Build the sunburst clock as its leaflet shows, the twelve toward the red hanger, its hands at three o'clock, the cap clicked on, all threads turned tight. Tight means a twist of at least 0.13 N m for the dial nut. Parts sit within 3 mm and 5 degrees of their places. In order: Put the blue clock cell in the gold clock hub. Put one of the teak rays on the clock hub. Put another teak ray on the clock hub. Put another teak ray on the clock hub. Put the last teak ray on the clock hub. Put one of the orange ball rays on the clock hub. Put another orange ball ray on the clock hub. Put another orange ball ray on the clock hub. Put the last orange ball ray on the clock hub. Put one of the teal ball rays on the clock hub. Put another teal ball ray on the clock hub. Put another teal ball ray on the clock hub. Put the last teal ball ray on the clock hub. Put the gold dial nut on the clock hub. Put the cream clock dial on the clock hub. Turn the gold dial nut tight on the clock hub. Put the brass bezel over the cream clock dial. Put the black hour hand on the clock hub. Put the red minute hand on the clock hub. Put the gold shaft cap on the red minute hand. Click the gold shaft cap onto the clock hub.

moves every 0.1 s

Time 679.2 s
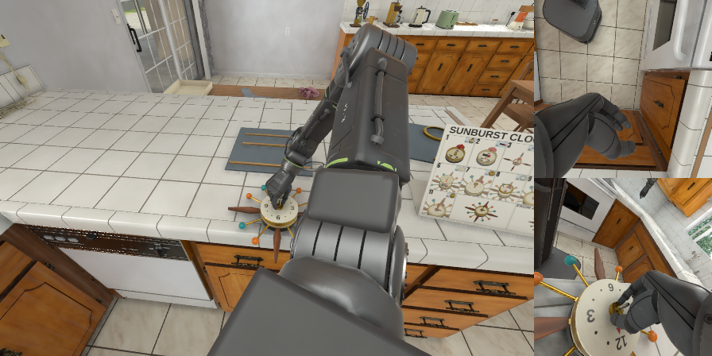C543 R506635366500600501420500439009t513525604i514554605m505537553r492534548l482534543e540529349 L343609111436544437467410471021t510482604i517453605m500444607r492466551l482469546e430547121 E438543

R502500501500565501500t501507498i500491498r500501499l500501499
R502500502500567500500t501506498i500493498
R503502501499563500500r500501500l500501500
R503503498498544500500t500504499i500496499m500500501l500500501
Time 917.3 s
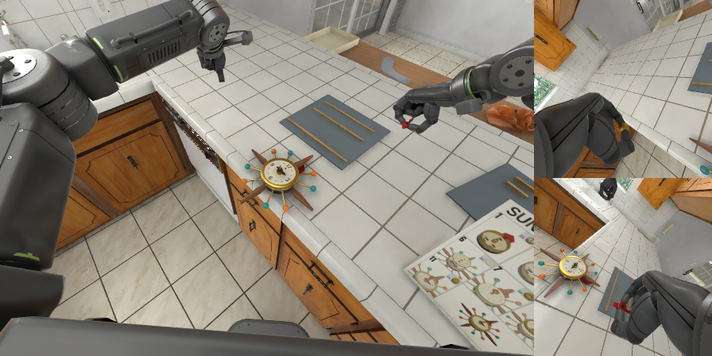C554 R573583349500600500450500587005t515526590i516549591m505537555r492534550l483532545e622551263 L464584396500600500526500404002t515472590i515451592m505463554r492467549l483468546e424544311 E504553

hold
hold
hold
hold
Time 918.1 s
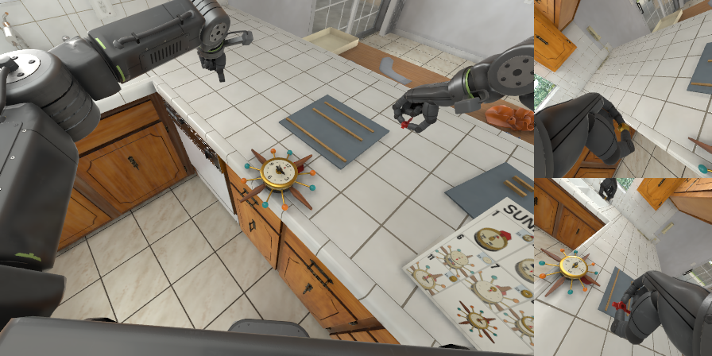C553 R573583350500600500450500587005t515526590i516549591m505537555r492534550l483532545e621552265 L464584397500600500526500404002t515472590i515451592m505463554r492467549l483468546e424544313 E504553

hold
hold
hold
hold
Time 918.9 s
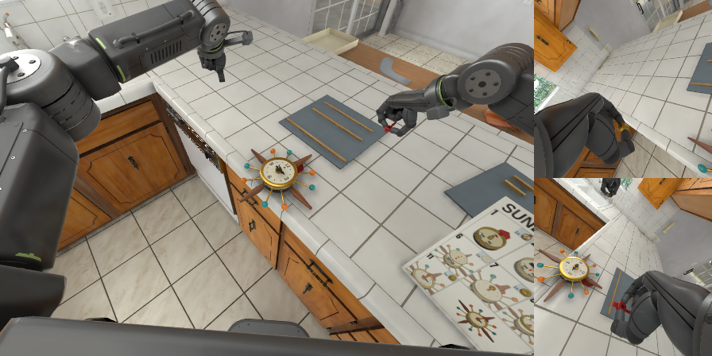C553 R564590353500600500452500587004t515526590i516549591m505537555r492534550l483532545e619553270 L464584397500600500526500404002t515472590i515451592m505463554r492467549l483468546e424544313 E504553

R442550521500502500500
R438551522500502500500
R437552521501503500500e463523544
R437552521501503500500e458525543
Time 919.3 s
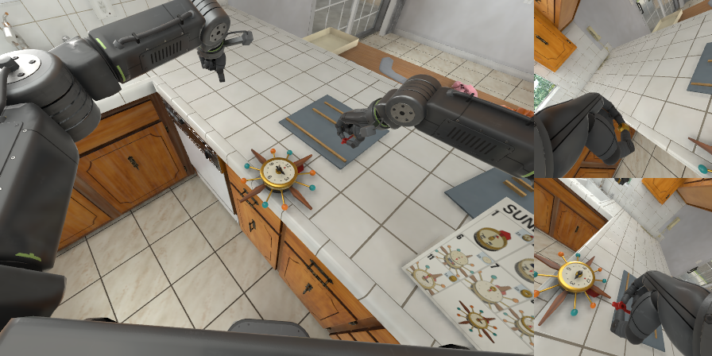C554 R545608360500600499454501589004t515526590i516549591m505537555r492534550l483532545e609560283 L464584397500600500526500404002t515472590i515451592m505463554r492467549l483468546e424544313 E504553

R437553521e453527541
R437553521501502500500e448528539
R437553522501503500500
R438553522
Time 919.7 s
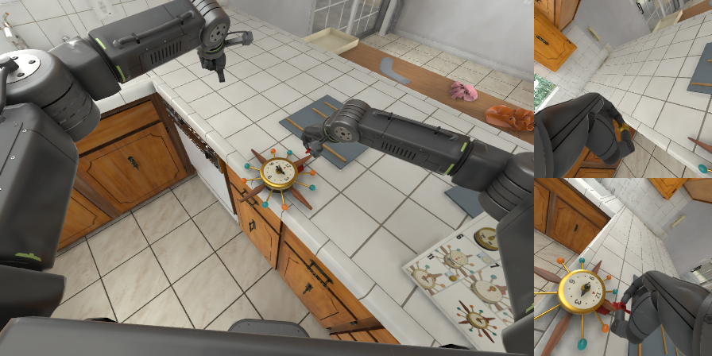C553 R525625368500600499456501590004t515526590i516549591m505537555r492534550l483532545e594569296 L464584397500600500526500404002t515472590i515451592m505463554r492467549l483468546e424544313 E504553

R440552521501503500500
R444550519
R458545513
R475539507502501500500
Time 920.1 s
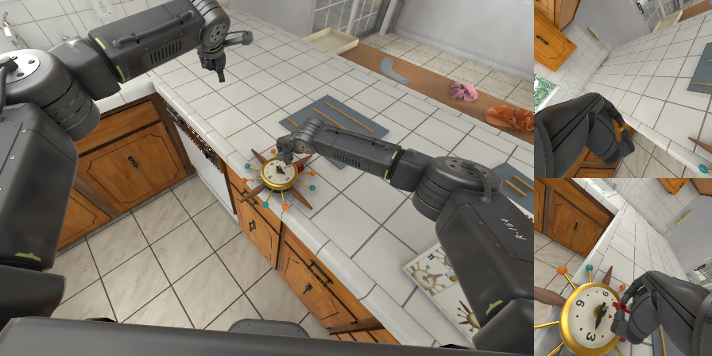C554 R509641373500600498458502591004t515526590i516549591m505537555r492534550l483532545e574578302 L464584397500600500526500404002t515472590i515451592m505463554r492467549l483468546e424544313 E504553

R489526502
hold
hold
hold
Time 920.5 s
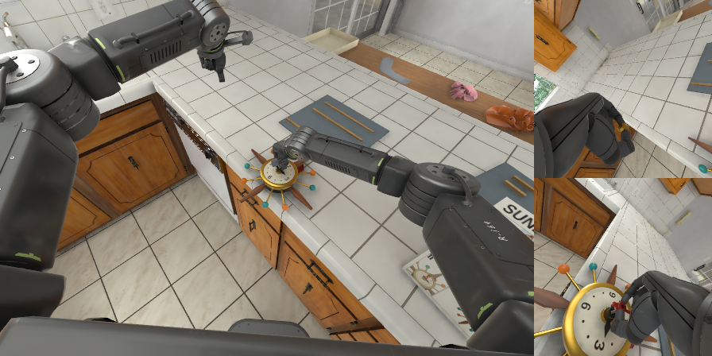C553 R507646374500600500458500591004t515526590i516549591m505537555r492534550l483532545e569582302 L464584397500600500526500404002t515472590i515451592m505463554r492467549l483468546e424544313 E504553

hold
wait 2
R501499498
hold
R502500498
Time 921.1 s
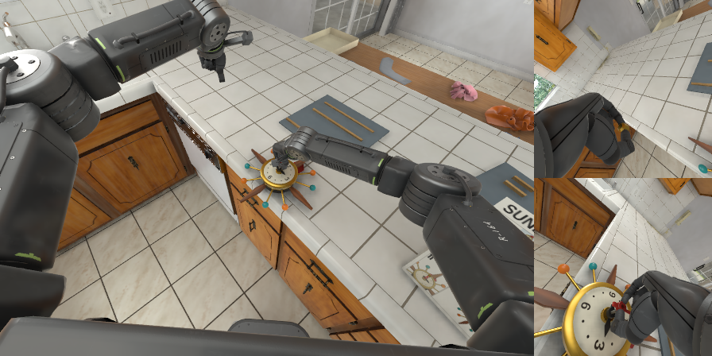C554 R507646374500600500458500591004t515526590i516549591m505537555r492534550l483532545e570582302 L464584397500600500526500404002t515472590i515451592m505463554r492467549l483468546e424544313 E504553

R502502498500499500500
hold
hold
hold
hold
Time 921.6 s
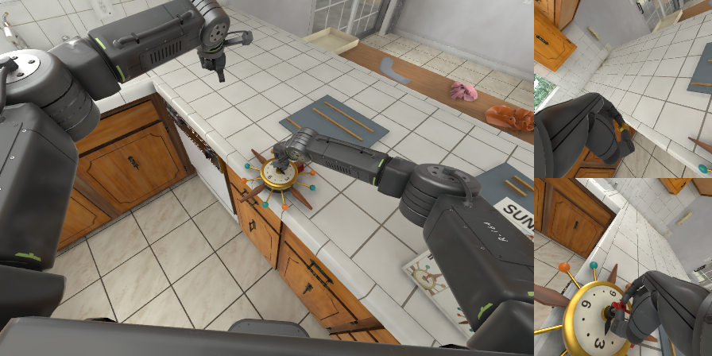C554 R507647374500600500458500591004t515526590i516549591m505537555r492534550l483532545e570582302 L464584397500600500526500404002t515472590i515451592m505463554r492467549l483468546e424544313 E504553

hold
hold
R502499497
hold
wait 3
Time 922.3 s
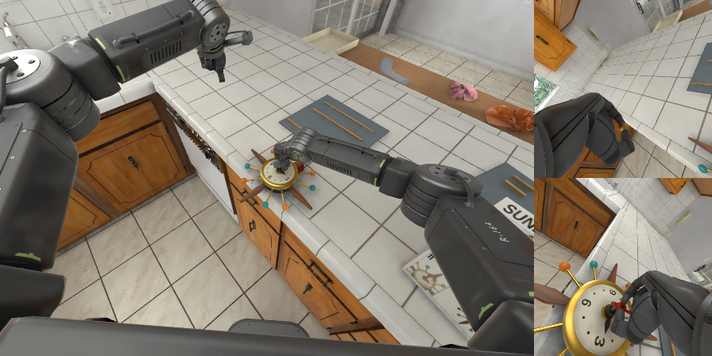C554 R508647374500600500458500591004t515526590i516549591m505537555r492534550l483532545e570582302 L464584397500600500526500404002t515472590i515451592m505463554r492467549l483468546e424544313 E504553

hold
R499500499
R497501499
R497502499
R499502499
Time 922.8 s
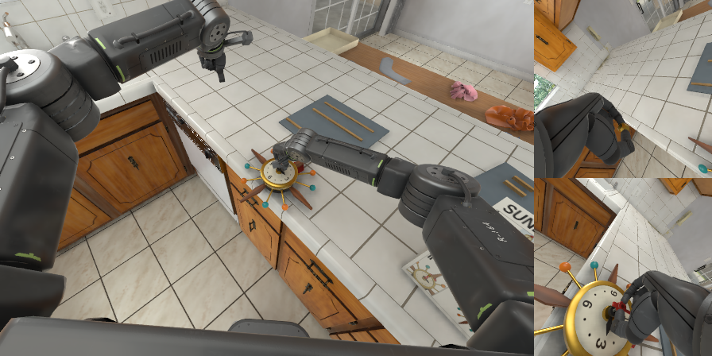C554 R507647374500600500458500591004t515526590i516549591m505537555r492534550l483532545e569583302 L464584397500600500526500404002t515472590i515451592m505463554r492467549l483468546e424544313 E504553

R500502499
hold
R500503498
R500504498
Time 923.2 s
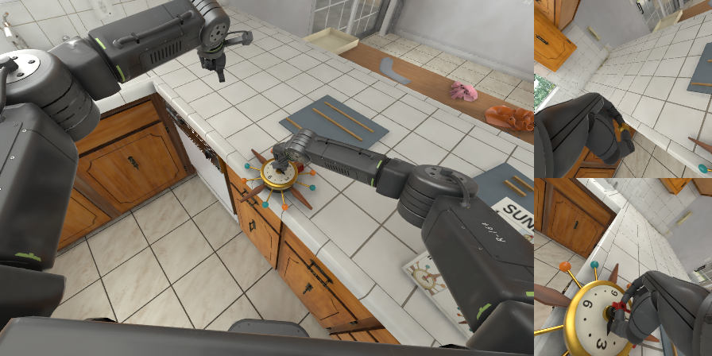C553 R507648374500600500458500591004t515526590i516549591m505537555r492534550l483532545e569583302 L464584397500600500526500404002t515472590i515451592m505463554r492467549l483468546e424544313 E504553

R500499499
hold
hold
hold
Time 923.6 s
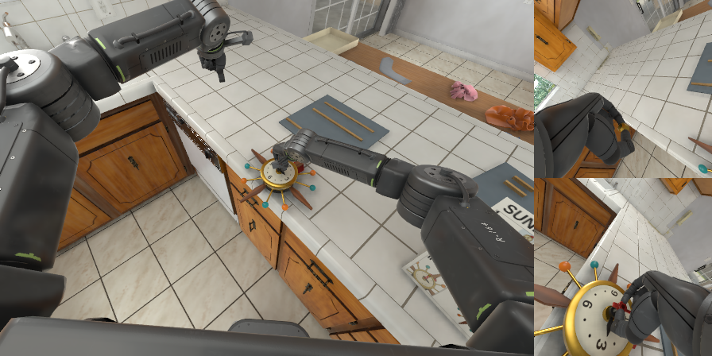C554 R507648374500600500458500591004t515526590i516549591m505537555r492534550l483532545e569583302 L464584397500600500526500404002t515472590i515451592m505463554r492467549l483468546e424544313 E504553

hold
R501499498
hold
R501498498
R500496498
R500495498500501500500
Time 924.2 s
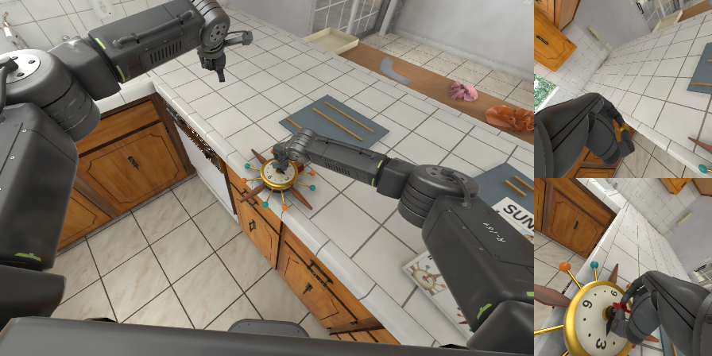C554 R507647374500600500458500591004t515526590i516549591m505537555r492534550l483532545e569583302 L464584397500600500526500404002t515472590i515451592m505463554r492467549l483468546e424544313 E504553

R501496497500503500500
hold
hold
hold
hold
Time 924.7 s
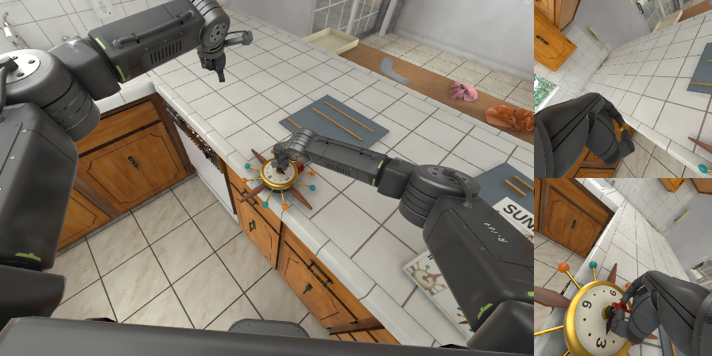C554 R507647374500600500460500592004t515526590i516549591m505537555r492534550l483532545e570583302 L464584397500600500526500404002t515472590i515451592m505463554r492467549l483468546e424544313 E504553

hold
R500501499500501500500
R500502499
R500503499
R500502498
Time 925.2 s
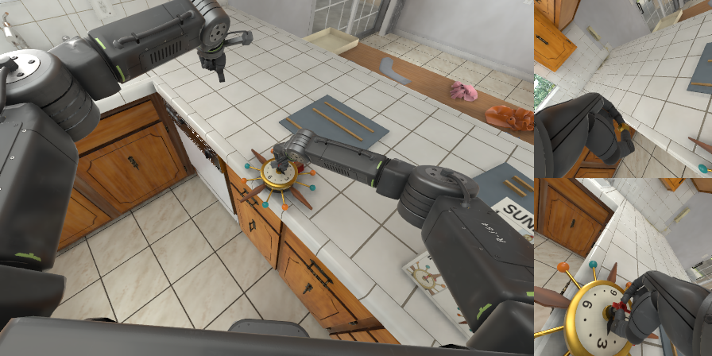C554 R507648374500600499461501592004t515526590i516549591m505537555r492534550l483532545e569583302 L464584397500600500526500404002t515472590i515451592m505463554r492467549l483468546e424544313 E504553

R500503498
R500504498
R500505498
R500498499
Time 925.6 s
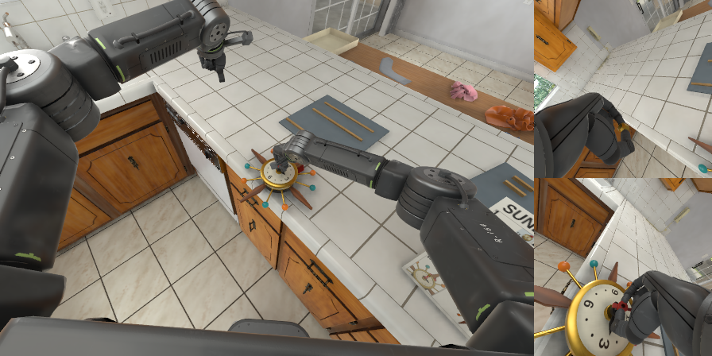C553 R507649374500600499461500592004t515526589i516549591m505537555r492534550l483532545e569584302 L464584397500600500526500404002t515472590i515451592m505463554r492467549l483468546e424544313 E504553

R501497499
hold
hold
R500498498
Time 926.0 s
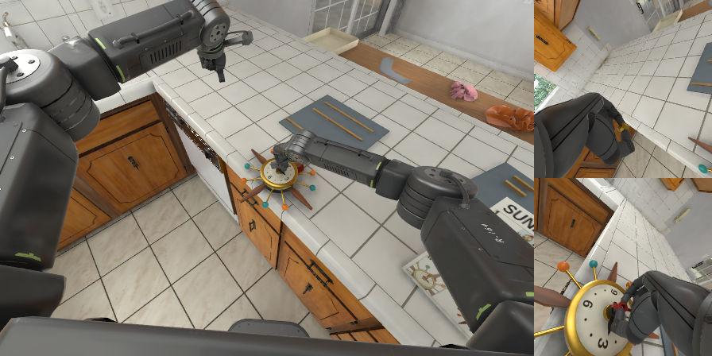C554 R507648374500600499461501592004t515526590i516549591m505537555r492534550l483532545e569584302 L464584397500600500526500404002t515472590i515451592m505463554r492467549l483468546e424544313 E504553

hold
R500498498
R500496499
R501495499
R501495499501502500500
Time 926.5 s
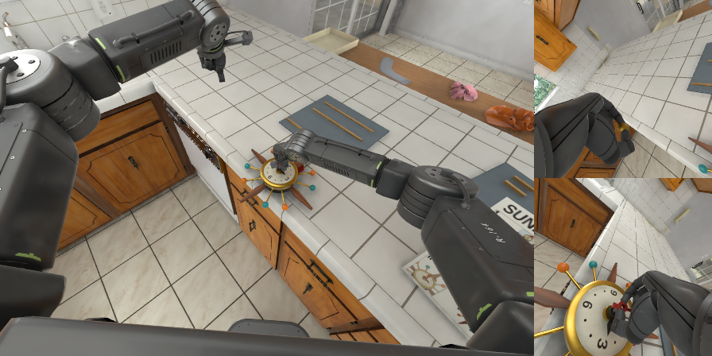C554 R507647374500600499461501592004t515526590i516549591m505537555r492534550l483532545e569583302 L464584397500600500526500404002t515472590i515451592m505463554r492467549l483468546e424544313 E504553

R501497499500503500500
R500498499500504500500
R500499499500504500500
hold
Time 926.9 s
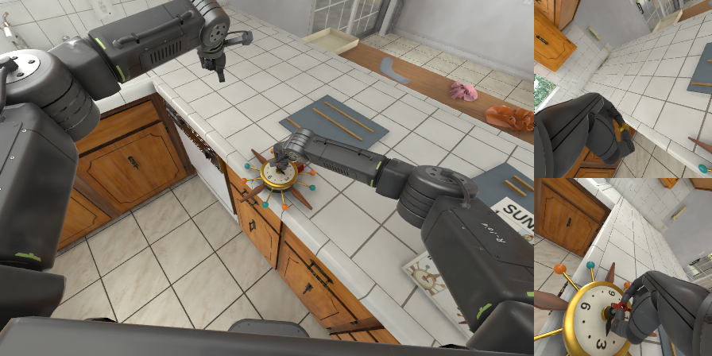C553 R507647374500600500464500593004t515526590i516549591m505537555r492534550l483532545e569583302 L464584397500600500526500404002t515472590i515451592m505463554r492467549l483468546e424544313 E504553

hold
hold
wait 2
R501501498
R501502498
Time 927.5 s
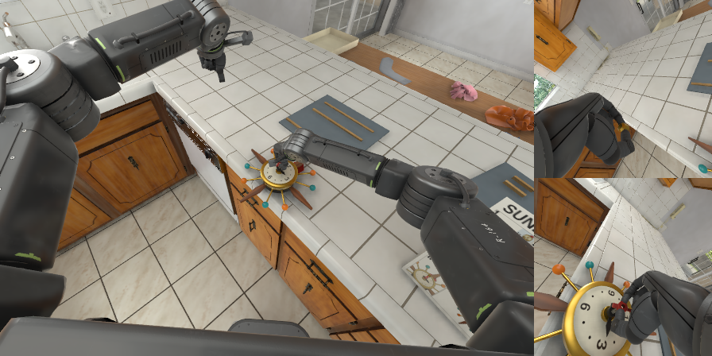C553 R507647374500600500466500594004t515526590i516549591m505537555r492534550l483532545e569583302 L464584397500600500526500404002t515472590i515451592m505463554r492467549l483468546e424544313 E504553

R501503498
R500503498
R500503498
R500504499
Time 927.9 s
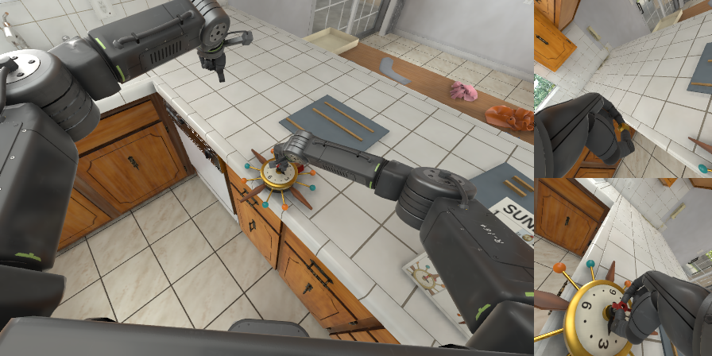C554 R507648374500600500465500594004t515526590i516549591m505537555r492534550l483532545e569584302 L464584397500600500526500404002t515472590i515451592m505463554r492467549l483468546e424544313 E504553

R500505499
R501506499
R501507498
R501506498
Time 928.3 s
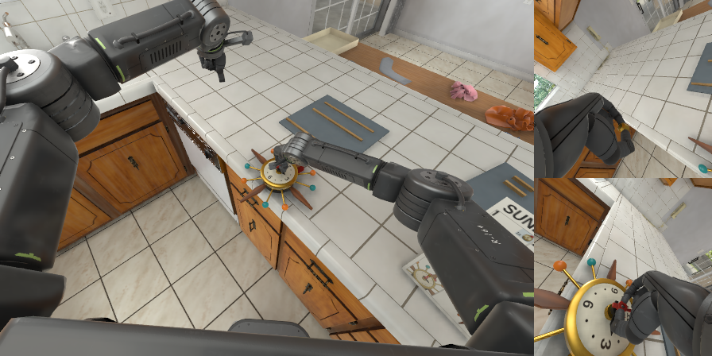C553 R507650374500600500465500594004t515526590i516549591m505537555r492534550l483532545e568585301 L464584397500600500526500404002t515472590i515451592m505463554r492467549l483468546e424544313 E504553

hold
hold
hold
hold
Rt501503498i501496498
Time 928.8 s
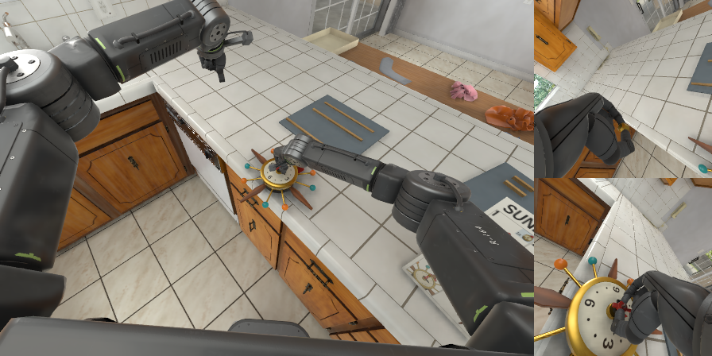C554 R507651374500600500465500594004t515526590i516549591m505537555r492534550l483532545e568586301 L464584397500600500526500404002t515472590i515451592m505463554r492467549l483468546e424544313 E504553

Rt500501500i500499500
Rt500499500i500501500
Rt500498500i500501500
Rt500497500i500502499
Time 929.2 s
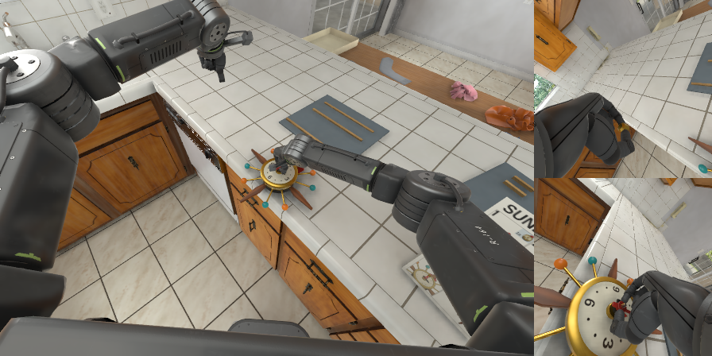C554 R507651374500600500465500594007t515525590i516551592m505537555r492534550l483532545e568586301 L464584397500600500526500404002t515472590i515451592m505463554r492467549l483468546e424544313 E504553

Rt500497500i500502499
Rt499494500i499508499m500500503r500500502l500500501
Rt499496500i498507500m500500505r500500503l500500503
Ri499505501m500500505l500500502
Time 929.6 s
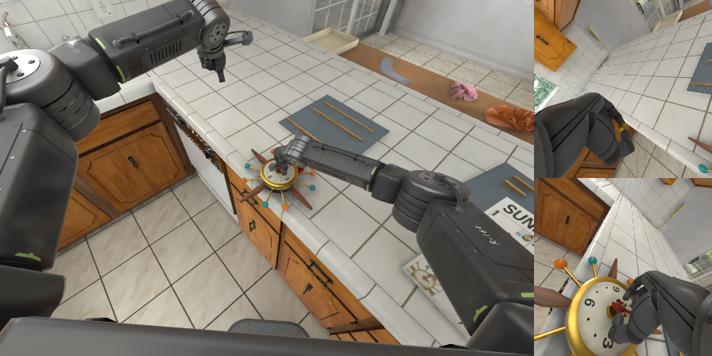C554 R507651374500600500465500594015t514520590i515557591m505536557r492534551l483532546e568586301 L464584397500600500526500404002t515472590i515451592m505463554r492467549l483468546e424544313 E504553

Rt500500501m500500505
Rr500500502l500500501
hold
R500497498l500500501
R500494498r499500502l500500501
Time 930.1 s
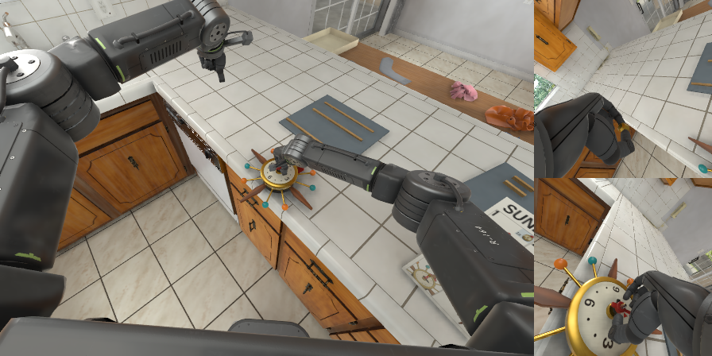C554 R507651374500600500465500594015t514520591i514558592m505536562r492534554l482532548e568586301 L464584397500600500526500404002t515472590i515451592m505463554r492467549l483468546e424544313 E504553

R500488498l500500501
R500481498
R504476496
R512473493l500500501
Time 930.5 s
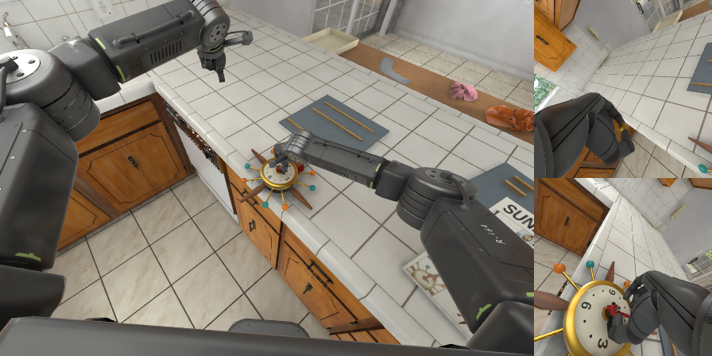C554 R507646374500600500466500594015t514520591i514558592m505536562r491533555l482532549e570584301 L464584397500600500526500404002t515472590i515451592m505463554r492467549l483468546e424544313 E504553

R520474490
R523478488e527487496
R520484489
R513490492
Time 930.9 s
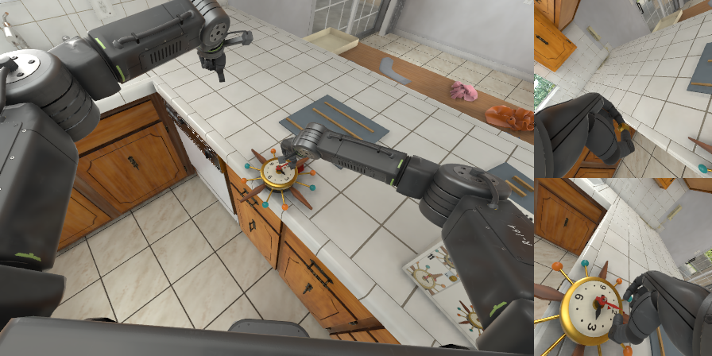C553 R514639371500600500466500594015t514520591i514558592m505536562r491534555l482532550e578580300 L464584397500600500526500404002t515472590i515451592m505463554r492467549l483468546e424544313 E504553

hold
hold
hold
hold
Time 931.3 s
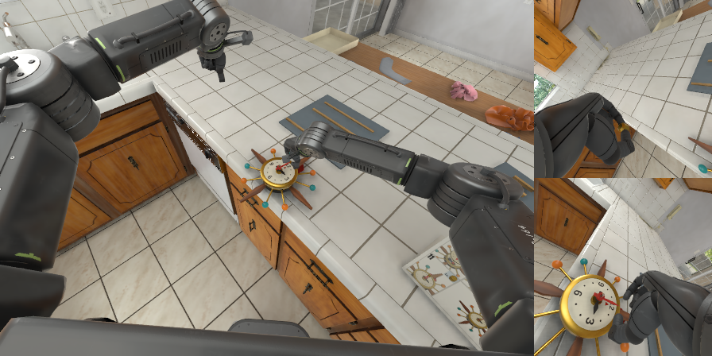C554 R515638370500600500466500594015t514520591i514558592m505536562r491534555l482532550e580579300 L464584397500600500526500404002t515472590i515451592m505463554r492467549l483468546e424544313 E504553

hold
hold
R499506507
R498513515
R497520523
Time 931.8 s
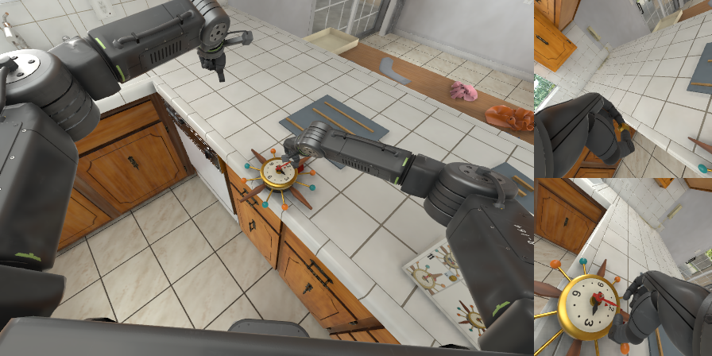C553 R515639372500600500465500594015t514520591i514558592m505536562r491534555l482532550e578580301 L464584397500600500526500404002t515472590i515451592m505463554r492467549l483468546e424544313 E504553

R497522525
R497521520
R498519512
R500517505
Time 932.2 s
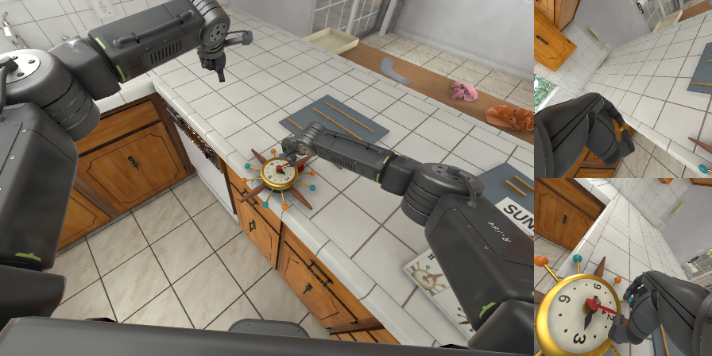C554 R514647379500600499465501594015t514520591i514558592m505536562r491534555l482532550e570582302 L464584397500600500526500404002t515472590i515451592m505463554r492467549l483468546e424544313 E504553

R500515501
R500513500
R499510500
R499506501
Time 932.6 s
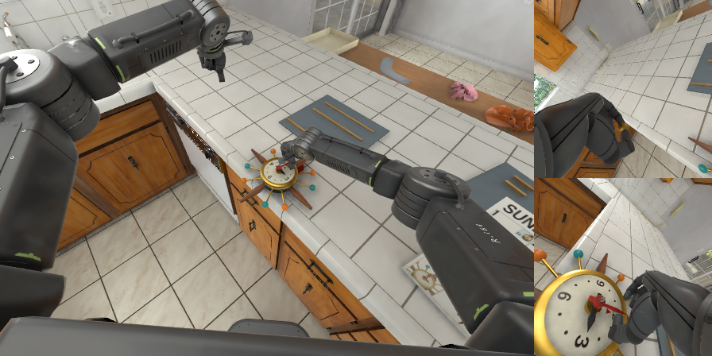C553 R514651380500600500465500594015t514520591i514558592m505536562r491534555l482532550e567584302 L464584397500600500526500404002t515472590i515451592m505463554r492467549l483468546e424544313 E504553

R499502501
R499500501
R499499500
hold
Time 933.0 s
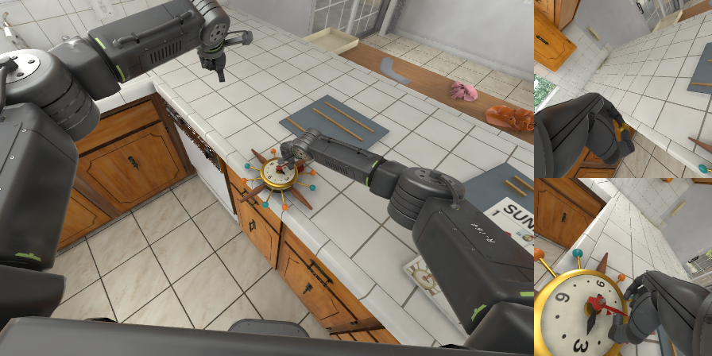C554 R513652381500600500466500594015t514520591i514558592m505536562r491534555l482532550e565585302 L464584397500600500526500404002t515472590i515451592m505463554r492467549l483468546e424544313 E504553

R500499499
hold
hold
hold
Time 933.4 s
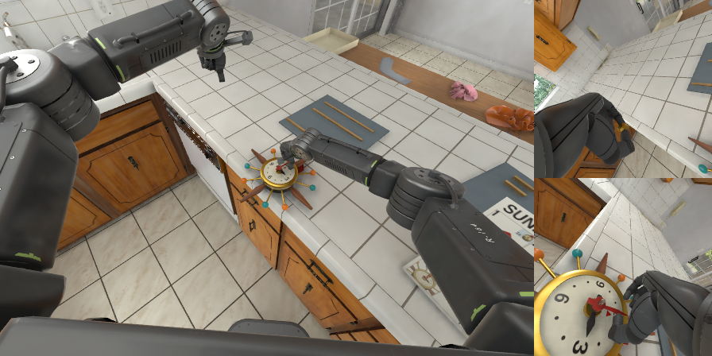C554 R513652381500600500465500594015t514520591i514558592m505536562r491534555l482532550e565585302 L464584397500600500526500404002t515472590i515451592m505463554r492467549l483468546e424544313 E504553

hold
R501494497
R501489497
R501478497
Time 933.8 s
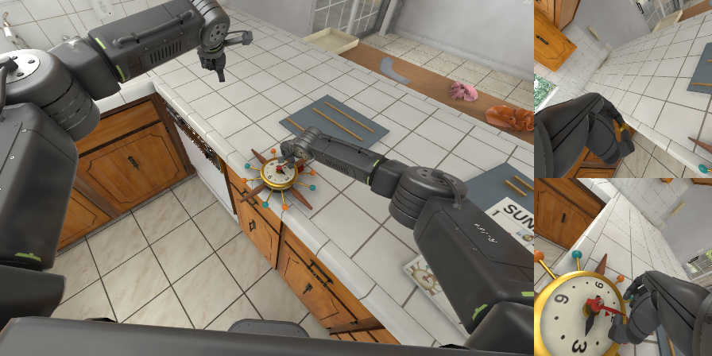C554 R513651381500600500466500594015t514520591i514558592m505536562r491534555l482532550e566584302 L464584397500600500526500404002t515472590i515451592m505463554r492467549l483468546e424544313 E504553

R501469498
R500464499e509482506
R500466499
R499475499
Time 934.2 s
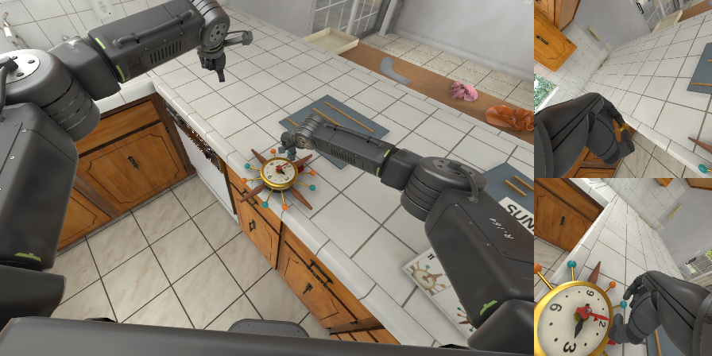C553 R513640381500600500465500594015t514520591i514558592m505536562r491534555l482532550e570580303 L464584397500600500526500404002t515472590i515451592m505463554r492467549l483468546e424544313 E504553

hold
hold
hold
hold
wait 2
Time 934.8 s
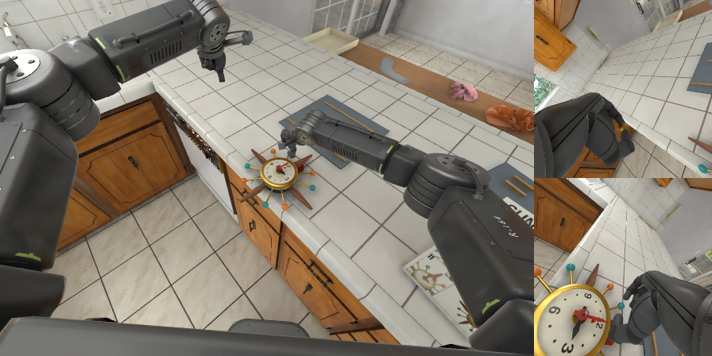C554 R513638381500600500466500594015t514520591i514558592m505536562r491534555l482532550e571578304 L464584397500600500526500404002t515472590i515451592m505463554r492467549l483468546e424544313 E504553

R515499497 L509511493500503500500
R533499496 L518524488501506500500
R554499495 L530540481501510500500
R570499494 L539550476501513500500
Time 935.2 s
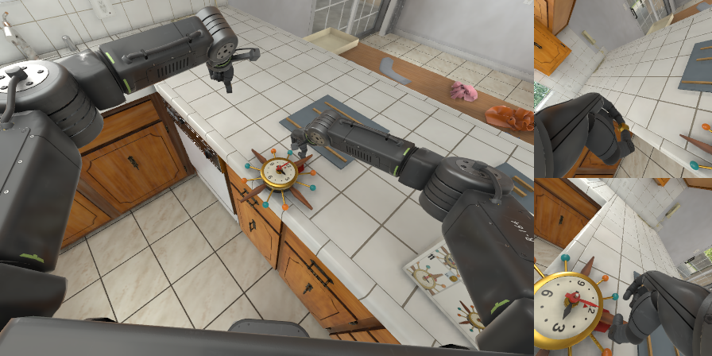C554 R524638381500600500466500594015t514520591i514558592m505536562r491534555l482532550e577578302 L471592394500600501519501402002t515472590i515451592m505463554r492467549l483468546e424547313 E504553

R579500494e545494479 L544558473501515500500e507527502
R583499493e543492478 L546561471501515500500e510528503
R582499493e539492478 L546562471501515499500e515530502
R580499493e534494478 L546562471501516499500e518532502
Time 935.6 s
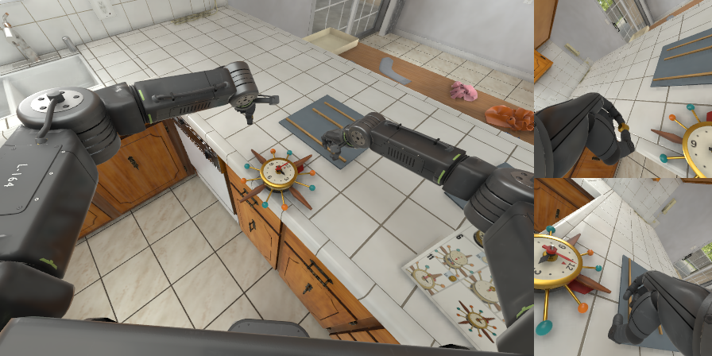C553 R550638379500600500465500594015t514520591i514558592m505536562r491534555l482532550e592576294 L485612386500600502503502400002t515472590i515451592m505463554r492467549l483468546e425556314 E504553

R568499494e525496482 L545563471501516499500e521534501
R553499495 L545562471501516499500e524535499
R532499497 L543561472501515499500e527535498
R516499498 L540559474501514499500e528534496
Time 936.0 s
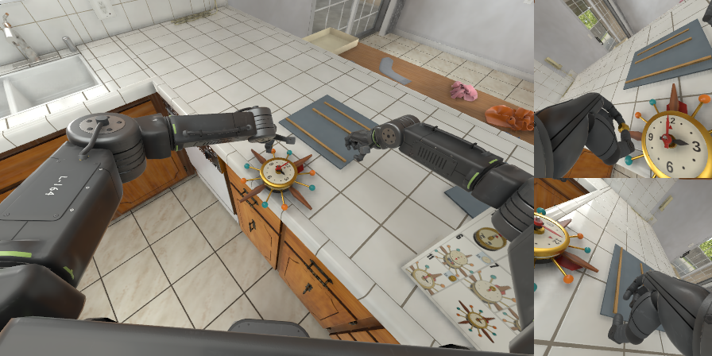C553 R567638379500600500465500594015t514520591i514558592m505536562r491534555l482532550e599574289 L500633377500600503485503401002t515472590i515451592m505463554r492467549l483468546e432567314 E504553

L528551481501510499500
L516541488
L506526494
L501513496500501500500
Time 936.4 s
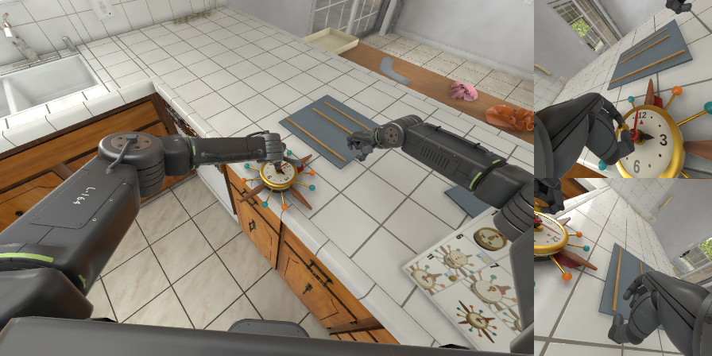C553 R568638379500600500466500594015t514520591i514558592m505536562r491534555l482532550e600574288 L506646374501600503478504402002t515472590i515451592m505463554r492467549l483468546e439575312 E504553

L499504498
hold
hold
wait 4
R497499498 L499499499
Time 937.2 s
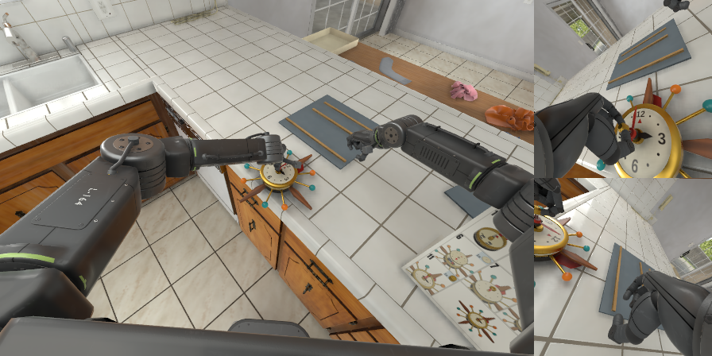C553 R568638379500600500465500594015t514520591i514558592m505536562r491534555l482532550e600574289 L506646374501600503478503403002t515472590i515451592m505463554r492467549l483468546e439576312 E504553

hold
hold
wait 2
L499500499
L499501499
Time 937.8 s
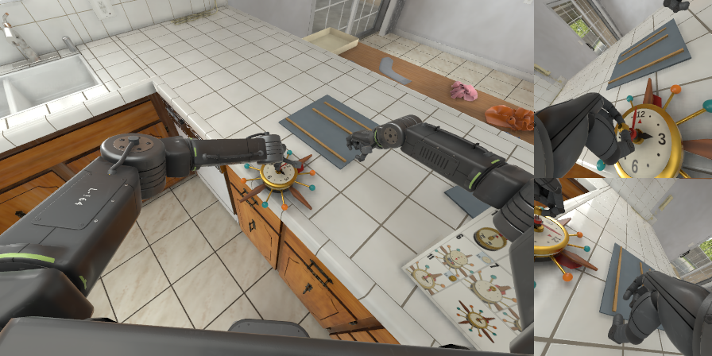C553 R567638379500600500465500594015t514520591i514558592m505536562r491534555l482532550e600574289 L506647374501600503478503403002t515472590i515451592m505463554r492467549l483468546e439576312 E504553

hold
hold
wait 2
L499500499
L498502499
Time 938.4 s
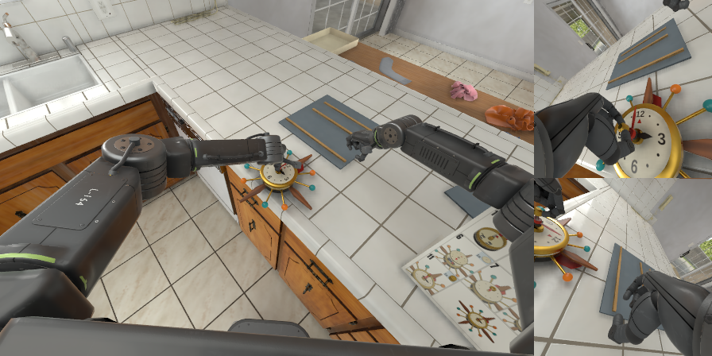C553 R567638379500600500465500594015t514520591i514558592m505536562r491534555l482532550e600574289 L506647374501600503478503403002t515472590i515451592m505463554r492467549l483468546e439576312 E504553

hold
L499502498
L499501498
L499502498
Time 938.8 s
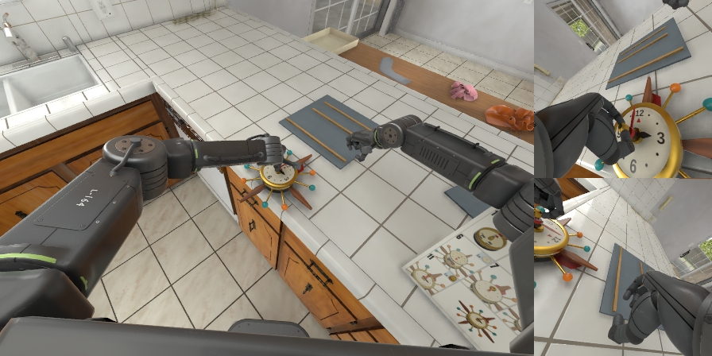C553 R567638379500600500465500594015t514520591i514558592m505536562r491534555l482532550e600574289 L506648374501600503478503403002t515472590i515451592m505463554r492467549l483468546e440577312 E504553

L499503499
L499504499
hold
hold
